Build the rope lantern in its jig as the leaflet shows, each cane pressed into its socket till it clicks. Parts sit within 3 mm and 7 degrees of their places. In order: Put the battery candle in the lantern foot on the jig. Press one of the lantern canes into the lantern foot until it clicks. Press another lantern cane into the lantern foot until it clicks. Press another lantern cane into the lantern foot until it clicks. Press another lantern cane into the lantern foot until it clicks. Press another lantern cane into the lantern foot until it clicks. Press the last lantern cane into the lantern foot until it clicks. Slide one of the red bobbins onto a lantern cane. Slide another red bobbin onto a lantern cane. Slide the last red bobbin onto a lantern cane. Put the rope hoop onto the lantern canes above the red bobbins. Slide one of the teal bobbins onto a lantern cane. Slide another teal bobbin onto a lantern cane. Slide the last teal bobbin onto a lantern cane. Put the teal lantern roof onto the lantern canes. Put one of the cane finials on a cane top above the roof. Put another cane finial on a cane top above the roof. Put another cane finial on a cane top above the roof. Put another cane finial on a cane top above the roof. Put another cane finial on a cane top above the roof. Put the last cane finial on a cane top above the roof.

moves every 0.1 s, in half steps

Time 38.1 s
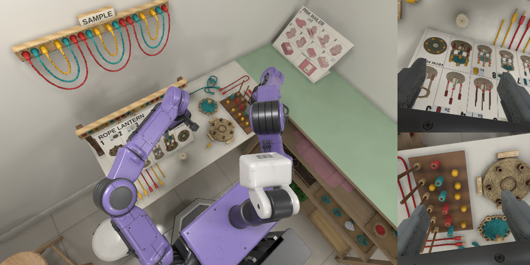C563 R594721396500600500422500438094e564629326 L498702351500600500422500438094e462648275

hold
R500494500 L500494500
R500480500e500482500 L500480500e500482500
R500460500e499464498 L500462500e500462500
R500442500e501446497 L500442500e502446499
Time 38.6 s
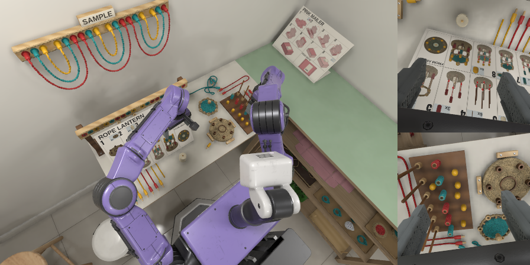C563 R594719396500600500422500438094e564628326 L498700351500600500422500438094e462647275

R499432498e500438496 L501432497e502438499
R499432498e501438497 L501432497e502436499
R500440500e500438500 L500440500e500438500
R500456500e500448506 L500456500e496448501
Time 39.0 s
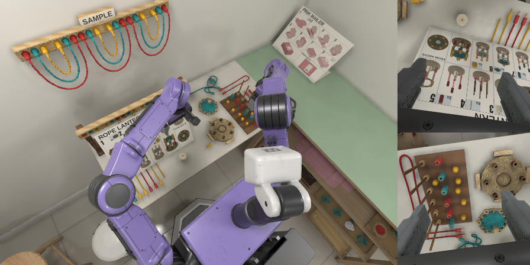C563 R594709395500600500421500438094e564619326 L498690350500600500422500438094e462637275

R500476500
hold
hold
hold
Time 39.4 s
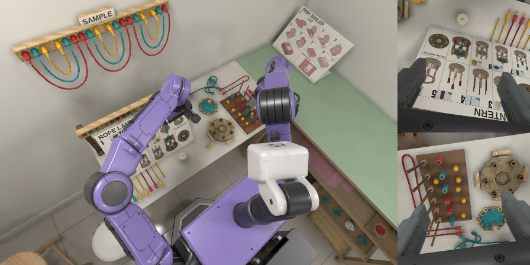C563 R594706396500600500422500438094e564614327 L498687351500600500422500438094e462633275

hold
R489504493 L488498490
R475512486500498500496 L473498478
R446528469500496500500 L443500455
R420542453500494500496 L413500434
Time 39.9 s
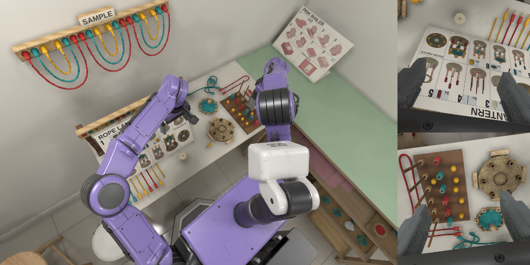C563 R592708394500600500422500438090e563614325 L495687348500600500422500438094e459633272

R396554439500492500500e485494450 L389500414
R384562430500492500497e504486449 L375498402
R378564426500490500500e524478457 L370498397
R378566426500490500496e531480469 L371498397
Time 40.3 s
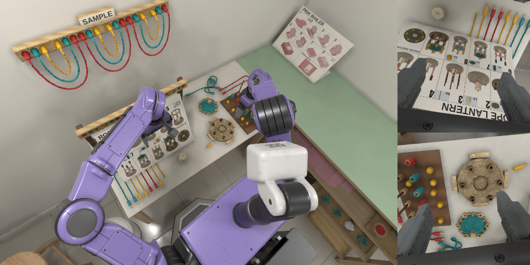C563 R576717385500600500424500435083e561613318 L478687335500600501422501438094e447633257

R376566427500490500500e531482486 L375500400
R374568428501490502496e526488501 L381500404
R372566426501490502500e516494513 L400500420
R370566427501490502497e501504521 L424500441
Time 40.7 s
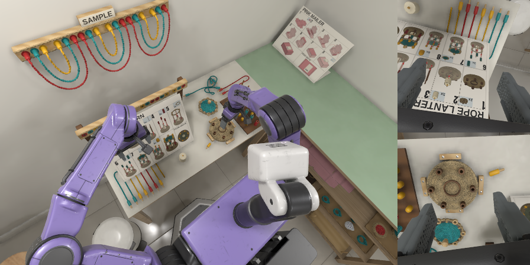C563 R558727374501600500428501431075e565611316 L460687321500600501422501438094e439635240

R372566426499490503500e490510530 L454500464
R373568428499490503496e479518536
R373568428499490503500e471526541
R372568426499490503496e460532541 L497500499
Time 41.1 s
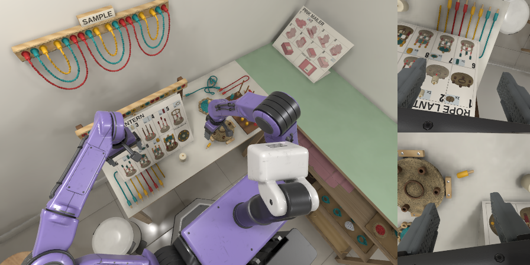C563 R539737364501600500431501427068e562614320 L455687317500600500422500438094e438636235

R369568425499490503500e450540538
R376566427499490503500e448544537
R407550445e467536542
R443530468e495522549
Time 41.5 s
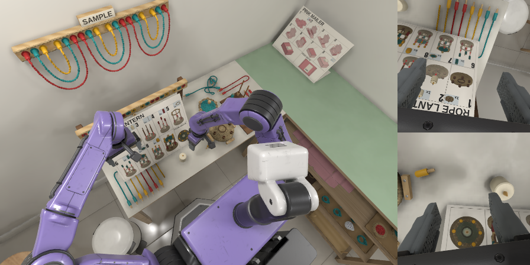C563 R521746353501600500435501424064e554620325 L454687317500600500422500438094e438636235

Re519510555
Re531506559
Re536506561
R494504496500500500497e530510557
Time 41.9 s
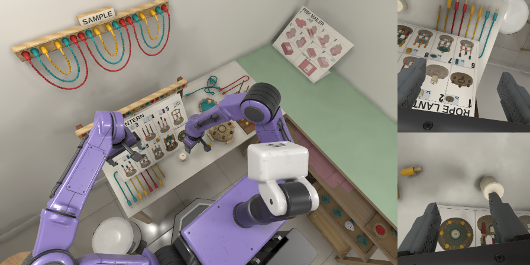C563 R518748352500600500436500423064e557621333 L455687317500600500422500438094e438636235

R465518481500498500500e501524542
R438532466500496500500e465538522
R430536460500494500500e448540503
R439532463e450534493
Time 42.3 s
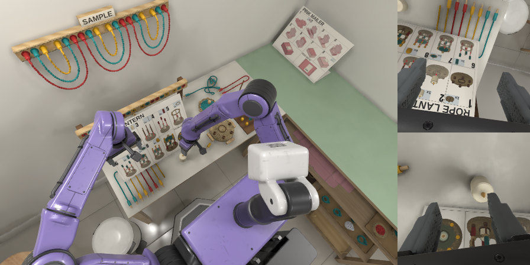C563 R512751348500600500437500423061e555625338 L455687317500600500422500438094e438636235

R461522476e467522493
R480512486e482512496
R492504496501500502500e493504498
hold
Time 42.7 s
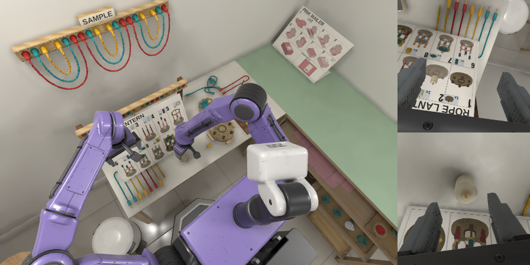C563 R507754345500600500438500422061e551628337 L454687317500600500422500438094e438636235

hold
hold
R499514498500500500497
R501532497
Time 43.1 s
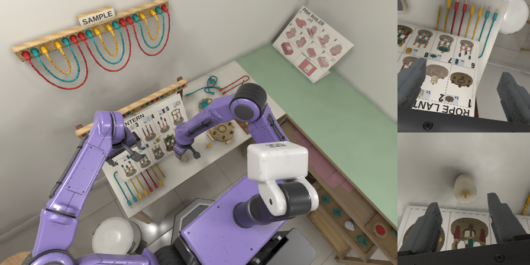C563 R507754345500600500438500422060e551628337 L454687317500600500422500438094e438636235

R501558497500500500497
R500576496 L500500500
R499578496
R500568496
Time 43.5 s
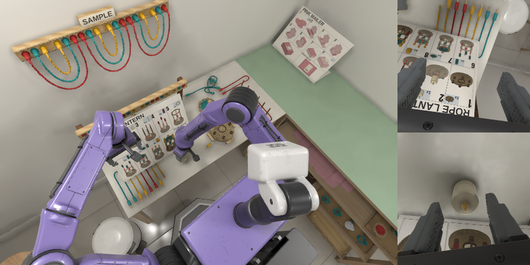C563 R507763345500600500438500422057e545634338 L454687317500600500422500438094e438636235

R499546498
hold
hold
R500502500500498500477
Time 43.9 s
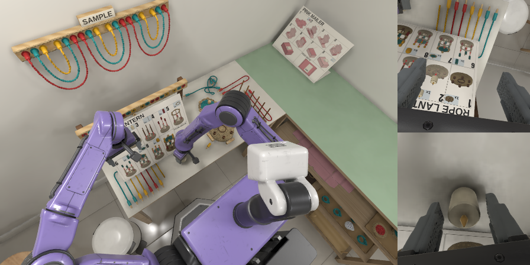C563 R507769345500600500438500422057e542638338 L454687317500600500422500438094e438636235

R500500500
hold
R500500500500500500500
R500496500
R500484500
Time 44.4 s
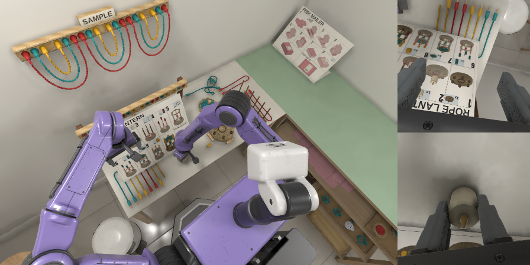C563 R507769345500600500438500421037e542638338 L454687317500600500422500438094e438636235

R505466502
R523446515500502500500
R548432531500504500500
R582438554500506500500
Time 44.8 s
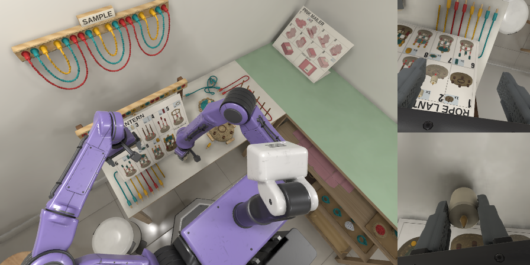C563 R509763346500600500438500422037e547633339 L454687317500600500422500438094e438636235

R610454572500508500500
R628470584500510500500
R636480590499510498500
R639482591499512498500e605476552
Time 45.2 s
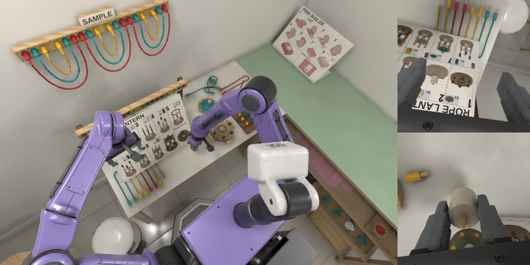C563 R525757358499600500434500425037e560626345 L454687317500600500422500438094e438636235

R639484591499512498500e611482550
R639484591499512498500e615486544
R640484593502510499500e617490537
R637486592502510499500
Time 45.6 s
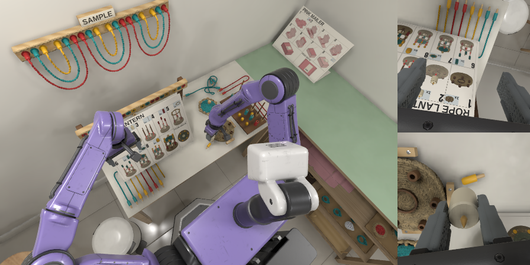C563 R546754371499600500430499429037e577624352 L454687317500600500422500438094e438636235

R630488586501510497500
R607492569
R582496553501506497500
R551498532
